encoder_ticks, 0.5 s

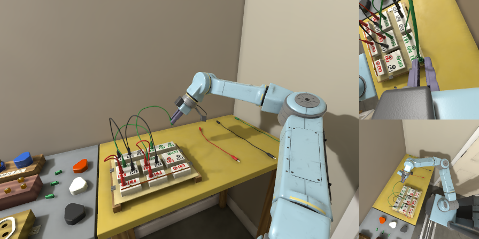R joints 60 66 98 92 -56 78 -70, 585 -13 145, 13 67 -73, 98 -20 0, 10. Torso joints 349. Camera 0 198 426, 84 -35 -41, -39 -92 -4
2729,2795,3163,3094,1409,2932,1247,10,349

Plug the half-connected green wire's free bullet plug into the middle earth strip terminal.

2775,2826,3178,3309,1413,2554,1604,0,349
